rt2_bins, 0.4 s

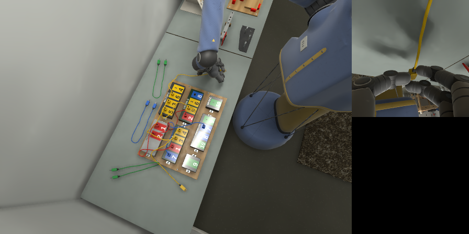R 518 -36 912, -54 -29 -79, 23 -95 20, 0, tips 0 -11 158, 15 19 162, -15 1 157. Base. Camera 724 614 2005, 5 -32 -95, -100 -1 -5

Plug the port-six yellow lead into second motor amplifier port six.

0 157 144 191 148 113 135 255 128 128 127 128 128 128 128 127 128 128 128 128
